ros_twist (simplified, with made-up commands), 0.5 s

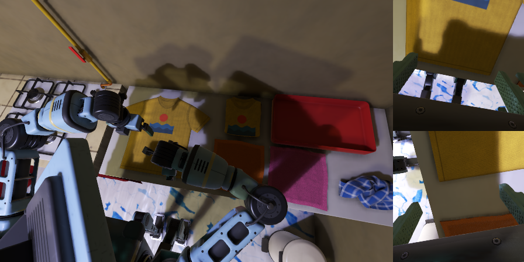R 411 -162 172, 6 10 -99, 100 8 6, 110. L 499 -6 257, 0 0 -100, 0 -100 0, 110. Base. Camera 302 -351 898, 33 16 -93, 17 -98 -11

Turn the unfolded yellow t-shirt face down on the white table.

right_twist: {linear: {x: -0.022, y: -0.011, z: -0.004}, angular: {x: -0.17, y: 0.10, z: -0.13}}
right_gripper: {position: 0.110}
left_twist: {linear: {x: 0.000, y: 0.000, z: 0.000}, angular: {x: 0.00, y: 0.00, z: 0.00}}
left_gripper: {position: 0.110}
cmd_vel: {linear: {x: 0.000, y: 0.000}, angular: {z: 0.000}}
